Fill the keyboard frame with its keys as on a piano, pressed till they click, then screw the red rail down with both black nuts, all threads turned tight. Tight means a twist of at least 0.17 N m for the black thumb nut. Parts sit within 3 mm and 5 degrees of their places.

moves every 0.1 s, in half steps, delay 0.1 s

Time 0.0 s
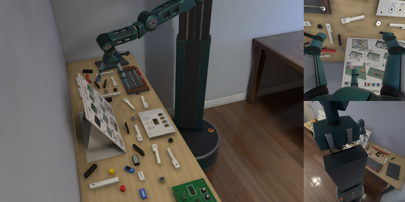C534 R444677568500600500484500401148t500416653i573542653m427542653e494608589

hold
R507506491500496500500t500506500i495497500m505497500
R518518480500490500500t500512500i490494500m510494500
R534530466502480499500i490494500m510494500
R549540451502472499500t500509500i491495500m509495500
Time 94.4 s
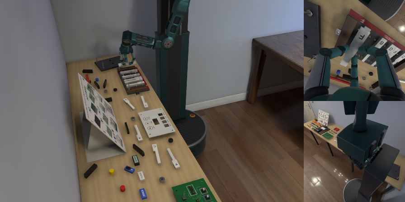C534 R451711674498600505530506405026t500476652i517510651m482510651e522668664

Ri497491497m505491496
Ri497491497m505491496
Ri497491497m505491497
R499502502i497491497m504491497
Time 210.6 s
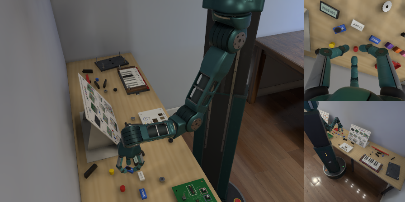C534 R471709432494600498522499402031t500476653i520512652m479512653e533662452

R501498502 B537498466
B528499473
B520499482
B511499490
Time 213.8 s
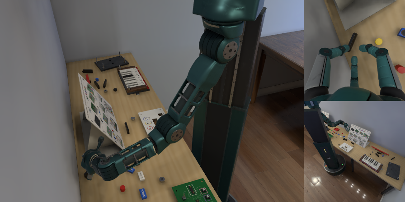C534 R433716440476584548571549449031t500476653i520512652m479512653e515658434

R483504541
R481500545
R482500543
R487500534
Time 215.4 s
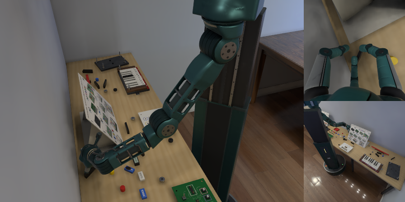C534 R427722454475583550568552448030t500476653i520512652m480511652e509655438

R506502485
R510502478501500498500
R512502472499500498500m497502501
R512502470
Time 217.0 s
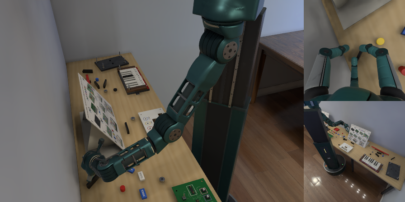C534 R433718440476585546570548447032t500476653i520512652m477513653e514658434

R505490504486496492500
R505488504482494491500
R504490499477492487500
R503492497471490484500
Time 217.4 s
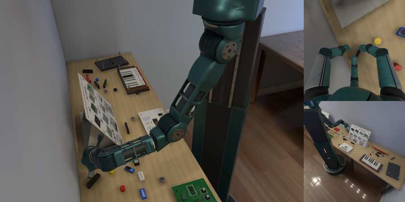C534 R434716440480591536574538445031t500476653i520512652m479512653e517660438

R498498491470488481500
R495502488470488481500
R491508487474490482500
R491512489478492483500
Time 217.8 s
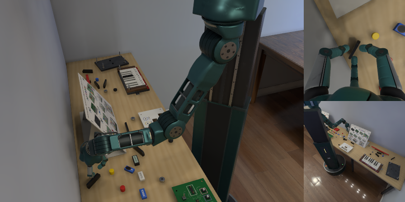C534 R434716438491599514582516446031t500476653i520512652m479512653e516661442

R492514490481494486500
R492510492484496489500
R495506496491498493500
R499502498
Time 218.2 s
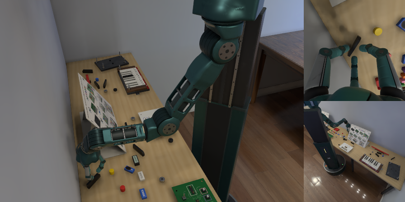C534 R432719435500600501585501448031t500476653i520512652m479512653e511658444

hold
hold
hold
R502510499
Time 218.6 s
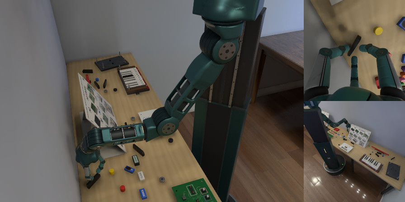C534 R432719435500600501586500448031t500476653i520512652m479512653e510658444

R504520495498498499500
R504526495
R501528496
R501526496
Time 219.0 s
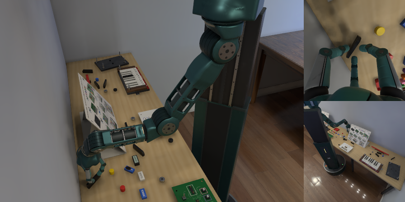C534 R433723434501600500586500449031t500476653i520512652m479512653e511658444

R501522498
R500512500
hold
hold
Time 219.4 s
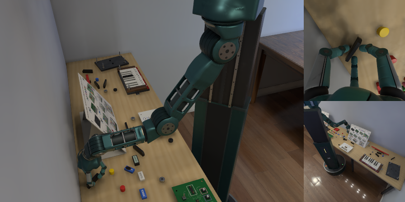C534 R433727434500600500586500449031t500476653i520512652m479512653e510657444

Rt500503500i498499500m503498500
Rt500506500i496498500m505497500
hold
Rt500506500i496497500m505497500
Rt500505500i496497500m505497500
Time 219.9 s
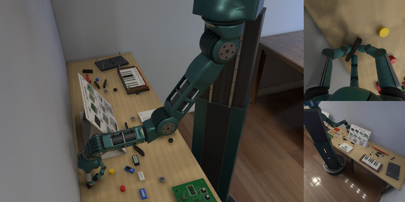C534 R433727434500600500586500449021t500482653i517510653m484509653e510657444

Ri496497500
Rt500502499i497498499m503498498
Rt500505496i494496496m507496495
Rt500508496i492495495m509494494
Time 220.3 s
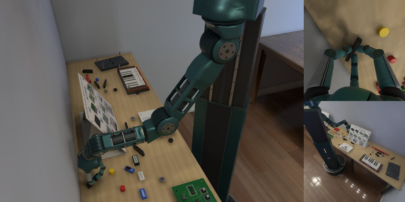C534 R433727434500600500586500449016t500484653i514508653m487508653e510657444

hold
R500498500t500508496i493496495m509495495
R500486500t500509496i493496496
R502470501
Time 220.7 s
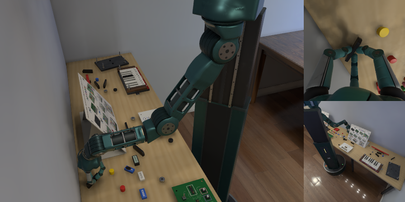C534 R433727434500600500586500449011t500484652i511507650m489506651e510657444

R506452502
R515440504500504500500
R548438515501514502500
R581446531501524502500
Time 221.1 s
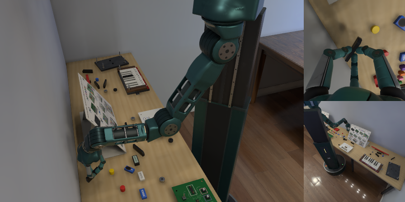C534 R435716435500600500585500447011t500484652i511506650m489506651e513659444

R582460548500522500500
R563474557499514496500
R540490552
R520502541501502498500
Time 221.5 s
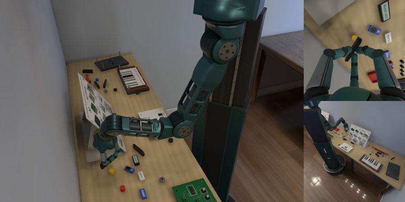C534 R451708445499600500577500436011t500484652i511506650m489506651e525666449

R506504522
R502502507i495496497m507495496
hold
hold
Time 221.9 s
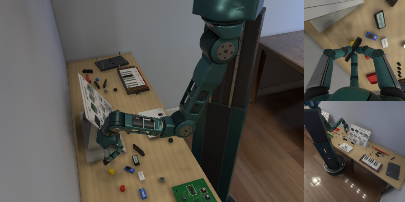C534 R452709449500600500577500436011t500484652i511506650m489506651e528668451

hold
B499500501
Ri495496498m507495496 B495500505
Ri496496498m506495496 B488500511
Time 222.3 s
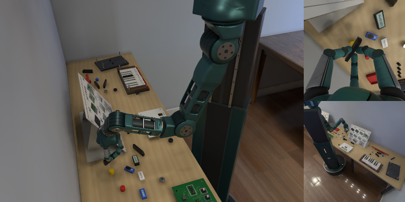C534 R452709448500600500577500437011t500484652i511506650m489506651e528668451

Ri496496497m506495496 B479500517
Ri496496497m506495496 B470500521
Ri496496497m506495496 B461500526
R501498502i496496497m506495496 B453500534
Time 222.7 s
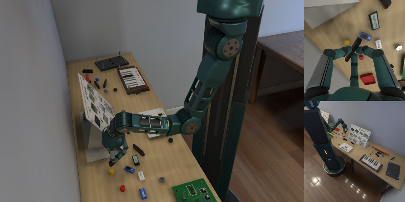C534 R459709448500600500582500443011t500484652i511506650m489506651e534668456

Ri496496497m506495496 B447499542
R501498502i496496497m506494496 B442499549
Ri496496498m506494497 B437499554
Ri496496498m506494497 B433498559
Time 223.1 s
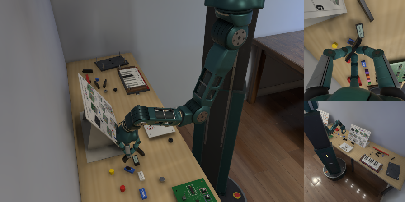C534 R473709454500600500590500456011t500484652i511506650m489506651e545668472

R499500502t500510495i496496498m506494496 B431498565
Ri496495497m506494496 B430497567
Ri496495498m506494496 B429497569
Ri496495498m506494496 B430497568
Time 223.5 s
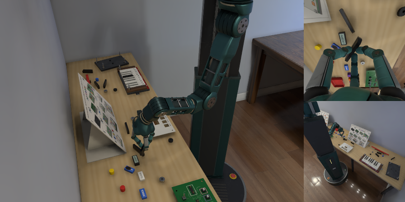C534 R490709465500600500596500474011t500484652i511506650m489506651e557668496

Ri496495498m506494496 B432497566
R500500500i496495497m506494496 B436497564
Ri496495497m506494496 B441497559
Ri497495497m506494496 B446498553
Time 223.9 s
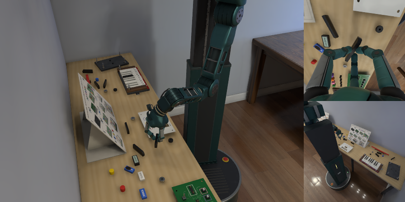C534 R505709477500600500600500492011t500484652i511506651m489506651e564668521

Ri497495498m506494496 B452498546
Ri497495498m506494496 B460499540
R499502498i497495498m505494496 B468499532
R499502498i497495497m505494496 B476499523
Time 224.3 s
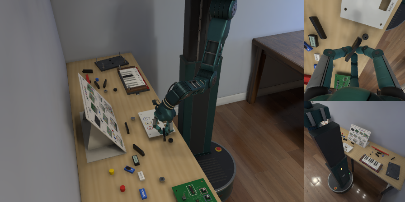C534 R513709487500600500600500505011t500484652i511506651m489506651e567668539

Ri497495497m505494496 B485500515
R499500498i497495497m505494496
Ri497495497m505494496 B499500498
Ri497495497m505494496 B501500489
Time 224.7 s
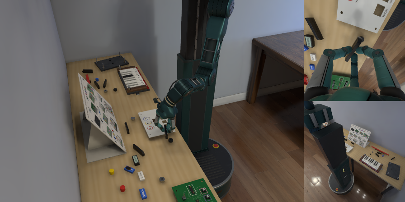C534 R514709491500600500600500509011t500484652i511506650m489506651e566668546

Ri497495498m505494496 B500500480
Ri497495498m505494496 B500500471
Ri497495498m505494496 B500500462
R498500501i497495498m505494497 B500500454
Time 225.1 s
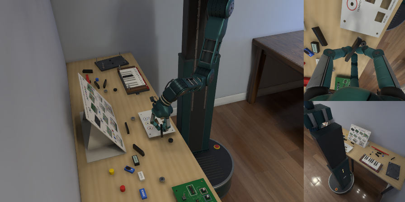C534 R508709494500600500600500502011t500484652i511506650m489506651e564668546

Ri497495498m505494497 B500500447
R500500500i497495498m505494497 B500500441
Ri497495498m505494496 B500500434
R499500502i497495498m505494496 B500500429
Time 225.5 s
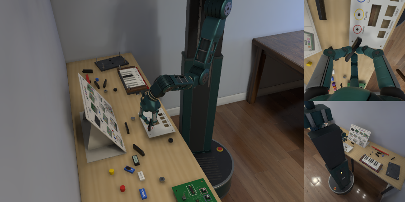C534 R493709507500600500599500486011t500484652i511506651m489506651e558668548

Ri497495498m505494496 B500500425
Ri497495498m505494497 B500500422
R500500500500502500500i498495498m505494497 B500500418
Ri498495498m505494497 B500500417
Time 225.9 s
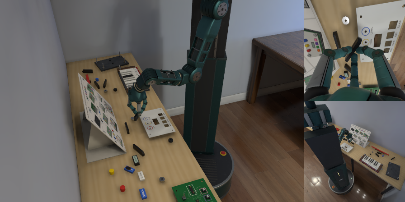C534 R477709528500600500593500464011t500484652i511506651m489506651e549668553

Ri498495498m505493497 B500500416
Ri498495497m505493496 B500500415
Ri498495498m505493496 B500500417
Ri498495498m505493496 B500500420
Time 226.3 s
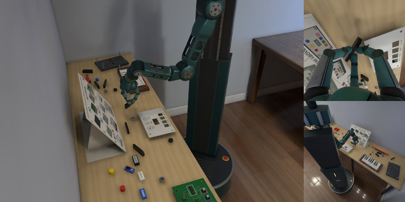C534 R464709554500600500581500441011t500484652i511507650m489506651e541668561

Ri498495498m504494496 B500500422
Ri498494498m504494496 B500500425
Ri498494498m504494496 B500500430
Ri498494498m505493497 B500500437
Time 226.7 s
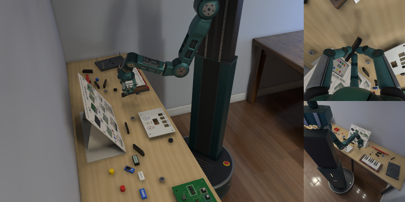C534 R459709581500600500565500424011t500484652i511507650m489506651e535668570

Ri498495498m505493497 B500500443
Ri498495498m505493497 B499500449
Ri498494498m504493496 B499500456
Ri498494498m504493496 B500500464
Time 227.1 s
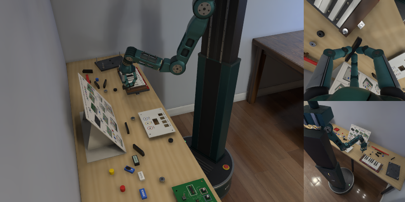C534 R460709600500600500552500415011t500484652i511507650m489506651e533668577

R501498498i498494498m504493496 B500500473
Ri498494498m504493497 B500500481
R499500498500498500500i498494498m504493497 B500500490
R501500498i498494498m504493497
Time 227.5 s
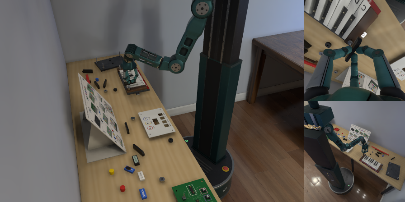C534 R461709609500600500546500411011t500484652i511507650m489506651e532668581

Ri498494498m504493497
Ri498494498m504493497
Ri498494498m504493497
Ri498494498m504493497
Ri498494498m504493497
Ri498494498m504493496
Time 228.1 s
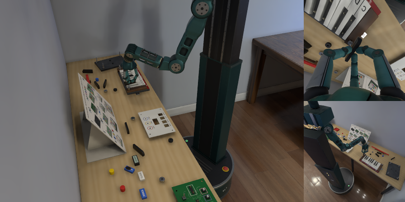C534 R461709608500600500546500411011t500484652i511507650m489506651e532668581

Ri499494498m504493496
Ri499494498m504493497
Ri498494498m504493497
R500498500t500510495i498494498m504493497
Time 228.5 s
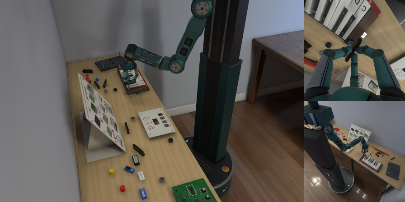C534 R461709608500600500546500411011t500484652i511507650m489506651e532668581

R500484500i499494499m504493497
R500472508500502500500i499494499m504493497
R501484542502510501500i498494498m504493497
R500508575504518501500i498494498m504493497
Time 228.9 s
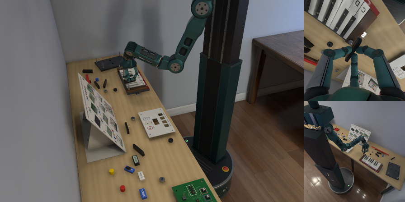C534 R461705610500600500545500411011t500484652i511507651m489506651e531667582

R500538583504522501500i498494498m504493497
R501556573504518501500i498494498m504493497
R502554546502512501500i498494498m504493497
R500540523501506502500i498494498m504493497
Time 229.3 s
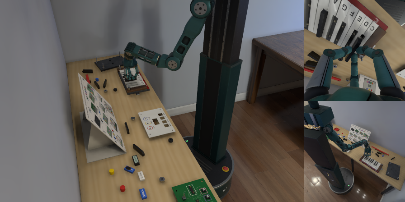C534 R461714626500600502532502405011t500484652i511507651m489506651e529666587

R500522506i498494498m504493497
R502508501i498494498m504493497
R500502500i498494498m504493497
Ri498494498m504493497
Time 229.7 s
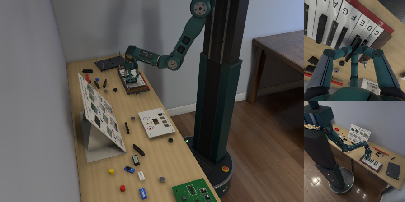C534 R461718628499600503531503405011t500484652i511507651m489506651e529666587

Ri498494498m504493497
Ri498494498m504493497
Ri498494498m504493497
R500500500501500498500i498494498m503493497
R499502502i498494498m503493497
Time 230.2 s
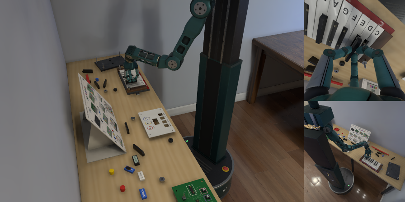C534 R461718628499600503531503405011t500484652i511507651m489506651e529666587

R498504501502498499500i498494498m503493497
R499508502i498494498m503493497
R500508500i498494498m503493497
R502506501i498494498m503493497
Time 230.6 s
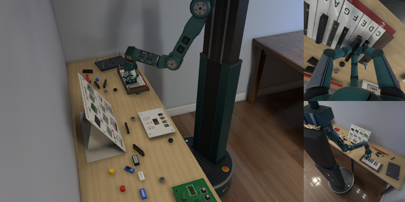C534 R461719628500600504532504405011t500484652i511507651m489506651e529666587

R499504504i498494498m503493497
R498504508i498494498m503493497
Ri498494498m503493497
R499502502i498494498m503493497
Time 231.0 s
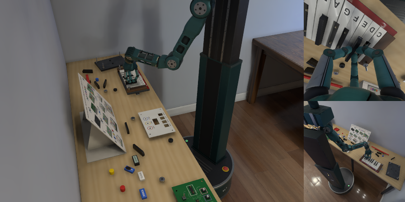C534 R461720629500600504532503405011t500484652i511507651m489506651e529666588

R500508500i498494498m503493497
R501512498500500500500i498494498m503493497
R501514498i498494498m503493497
R500514500i498494498m503493497
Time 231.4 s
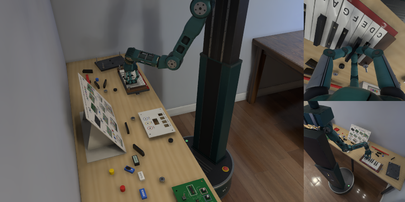C534 R461721628500600504532503405011t500484652i511507651m489506650e529666588

R498508499i498494498m503493498
R496500499i498494498m503493498
Ri498494498m503493498
Ri498494497m503493497
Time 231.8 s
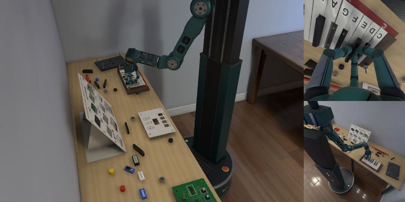C534 R461722628500600504532503405011t500484652i511507651m489506651e529666588

Ri498494497m503493497
Ri498494498m503493498
Rt500508497i499496499m502495499
Rt500503499i500499500m501498500
Rt500499500i501500500m499500500
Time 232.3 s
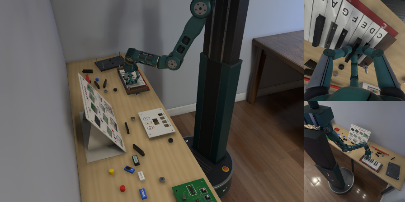C534 R461722628500600504532503405011t500484652i511507651m489506651e529666588

Rt500499500i501501500m498501500
Rt500499500i502501500
R498498499t500500499
R498496499t500500499m498501500
